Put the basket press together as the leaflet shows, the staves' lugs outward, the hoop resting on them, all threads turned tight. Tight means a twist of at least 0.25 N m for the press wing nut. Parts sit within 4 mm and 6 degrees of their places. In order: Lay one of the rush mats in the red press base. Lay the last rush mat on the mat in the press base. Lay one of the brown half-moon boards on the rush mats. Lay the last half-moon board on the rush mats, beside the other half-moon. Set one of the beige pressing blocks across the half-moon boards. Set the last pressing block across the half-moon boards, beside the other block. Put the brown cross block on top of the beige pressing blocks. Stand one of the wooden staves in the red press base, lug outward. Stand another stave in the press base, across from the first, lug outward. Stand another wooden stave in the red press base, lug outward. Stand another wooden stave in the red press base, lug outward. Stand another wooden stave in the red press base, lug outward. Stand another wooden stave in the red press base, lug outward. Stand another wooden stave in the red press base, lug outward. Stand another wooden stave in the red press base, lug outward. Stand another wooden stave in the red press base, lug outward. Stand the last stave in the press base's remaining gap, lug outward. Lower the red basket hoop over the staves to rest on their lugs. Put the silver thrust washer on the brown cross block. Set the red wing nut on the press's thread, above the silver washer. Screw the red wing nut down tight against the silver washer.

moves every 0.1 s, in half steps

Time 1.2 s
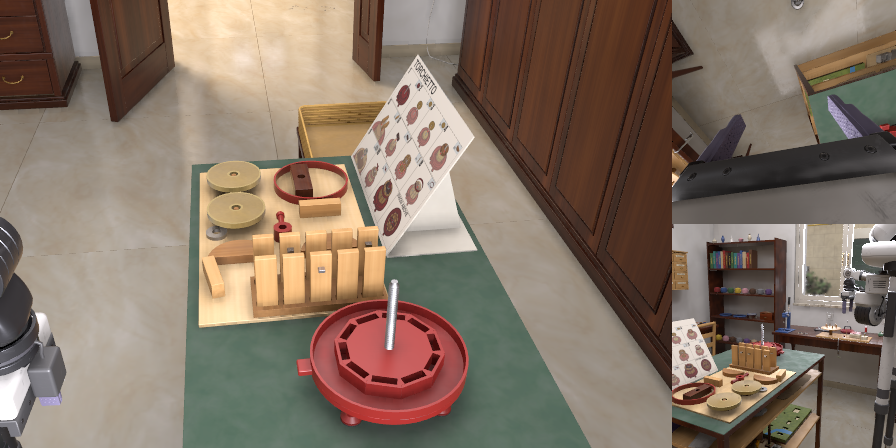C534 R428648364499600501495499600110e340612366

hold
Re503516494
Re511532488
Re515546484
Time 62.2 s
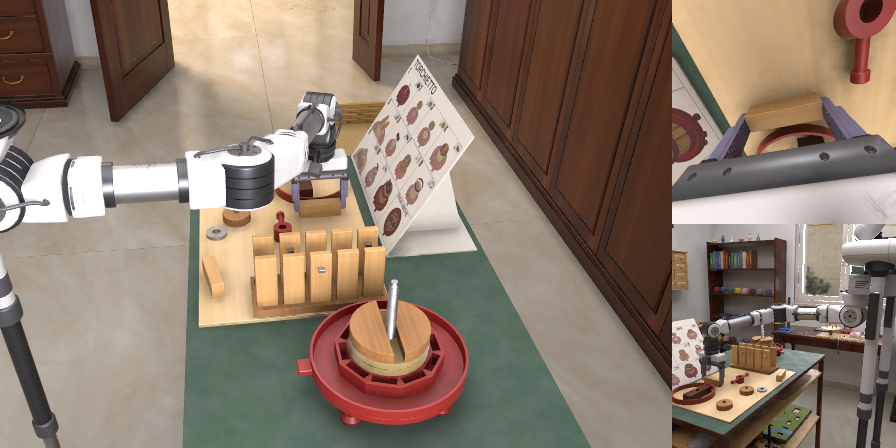C534 R495711573500600500401500485089e468642487

R500476500
R500448500
R500416500e503456497
R500396497e501446499
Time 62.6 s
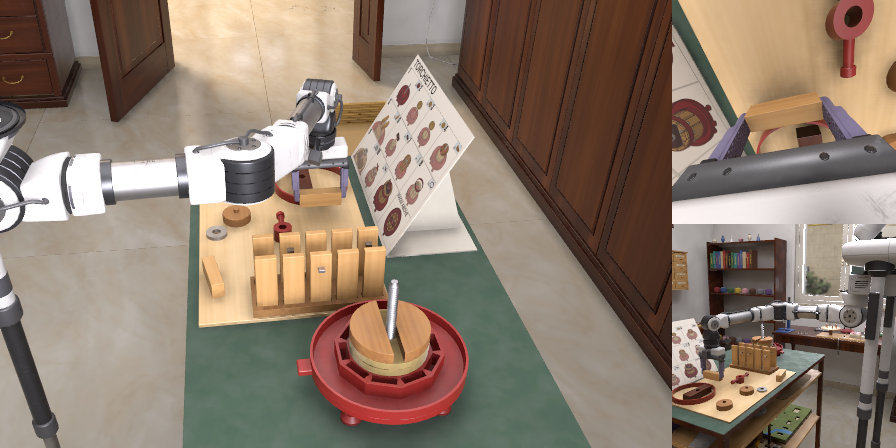C534 R495702573500600500401500485089e468637486

R502386489e499440486
R506392473e500444476
R515412446e504454455
R521436418e506468429
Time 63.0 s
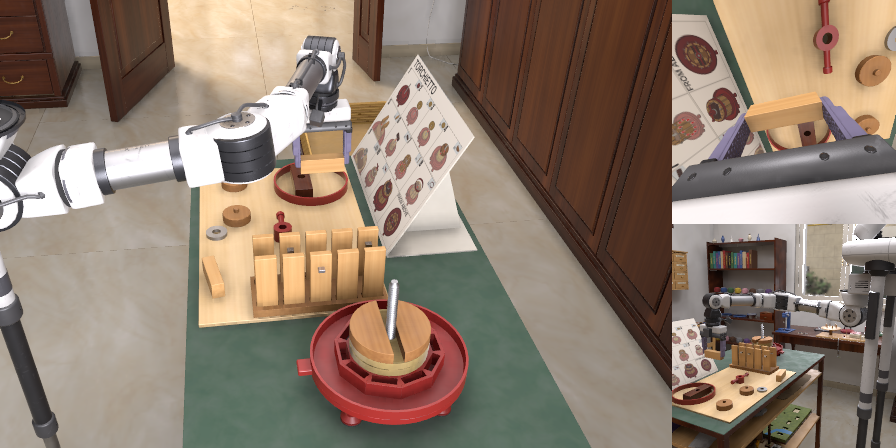C534 R497679567501600500401501485089e469626480

R525468398e505484409
R526488388e502494404
R528498387e496500401
R528500387e490500404
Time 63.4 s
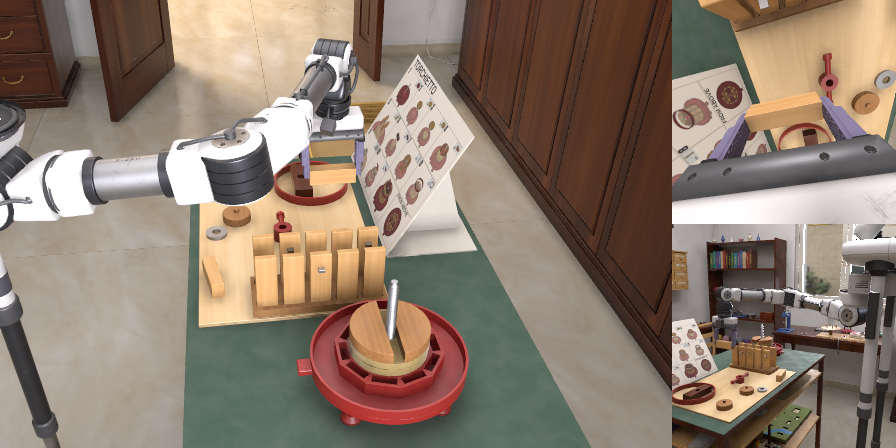C534 R503675545501600500401501485089e469624460

R528502387e486502409
R528500387499500501500e482504413
R528500387e478502417
R528500387e472502418
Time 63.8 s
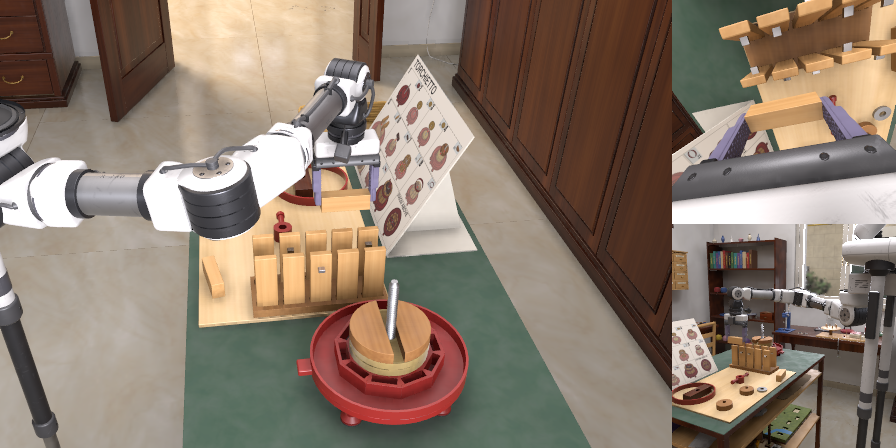C534 R508675521500600500401500485089e465624441

R528500387e471500425
R528500387e469504428
R528500387e467506432
R528500387e468502440
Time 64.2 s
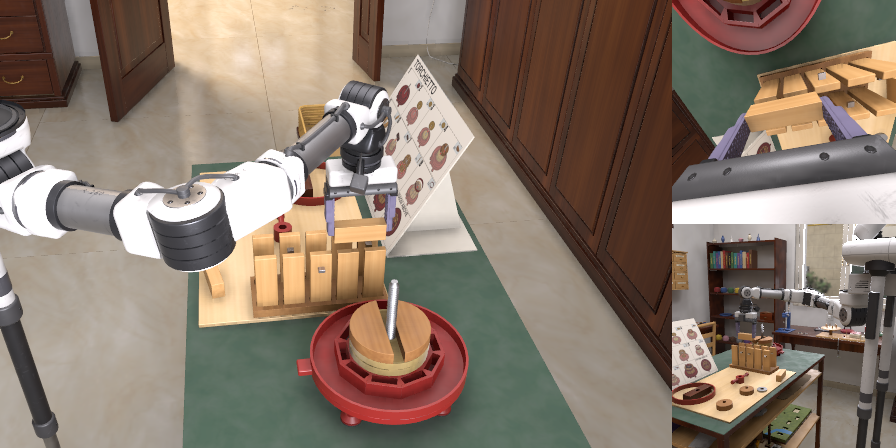C534 R514675497500600500401500485089e458625426

R528500387e468500446
R528502387e467506448
R528502387e470508453
R528506393e474506463
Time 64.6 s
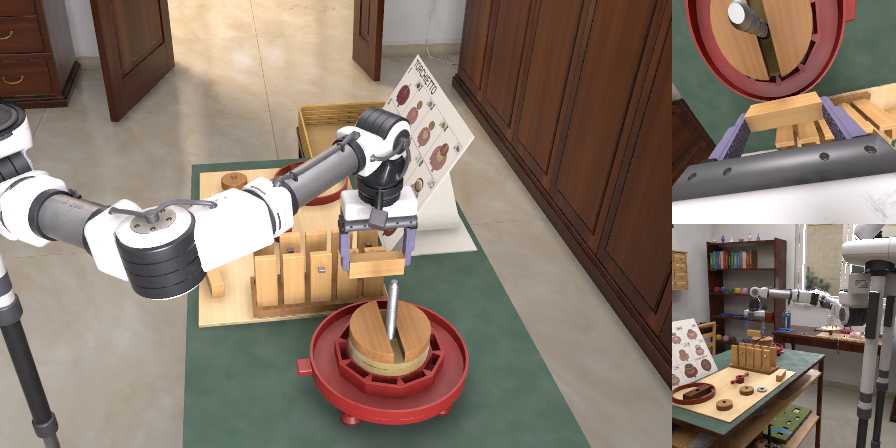C534 R520675473500600501401500485089e452626414

R521512416e481504474
R513518444
R506512473
R502504491
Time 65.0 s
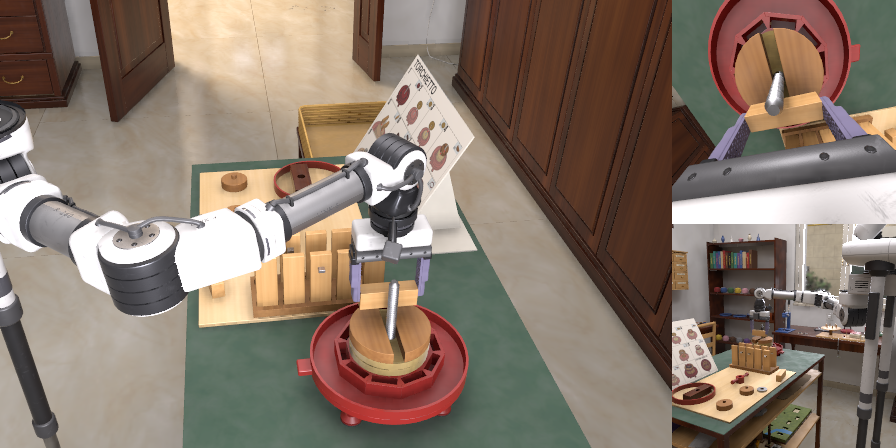C534 R524678460500600500401500485089e448628410

hold
hold
hold
R500514500
R500526500503498500500
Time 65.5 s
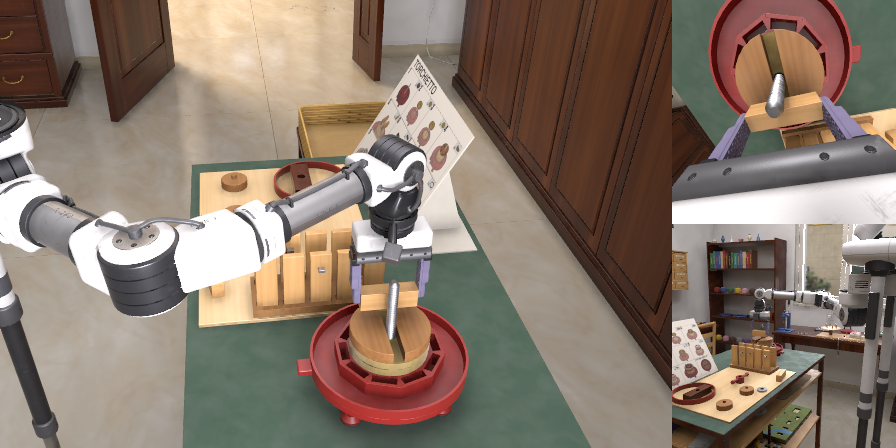C534 R524679460500600500401500485089e448628410

R500526500
R500518500
R500510500
hold
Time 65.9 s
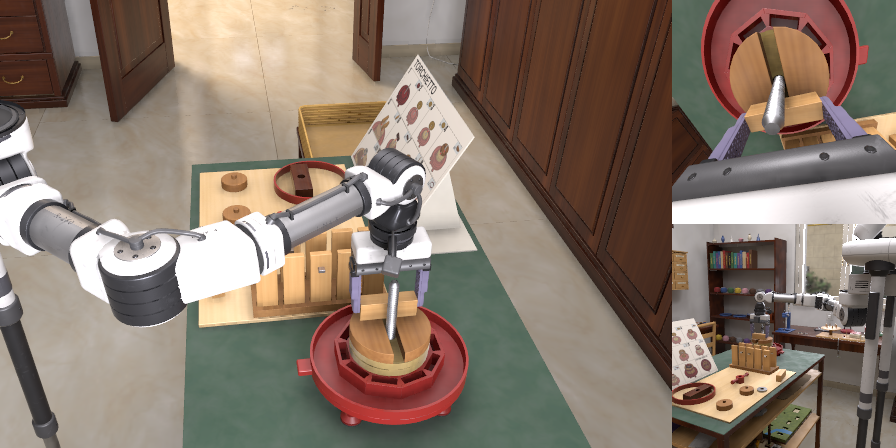C534 R524683460500600501401500484089e448631409

hold
R500502500500500500513
hold
hold
hold
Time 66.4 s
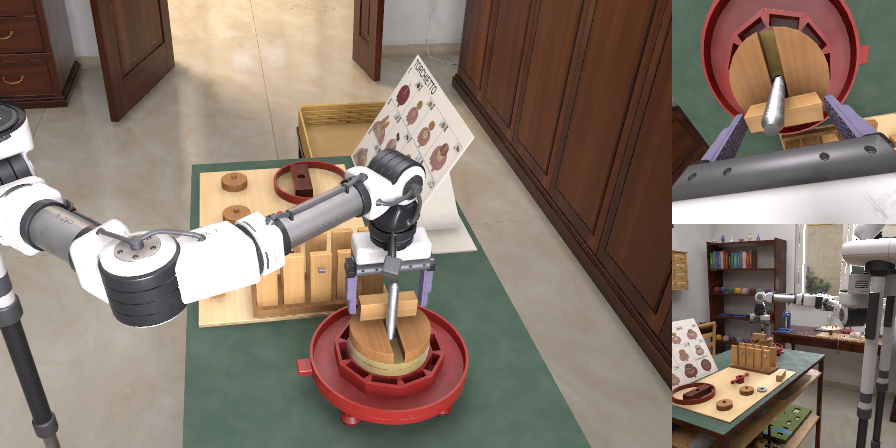C534 R524684460500600501401500484102e448631409

hold
hold
R500490500
R500470500
R490454507e497472500
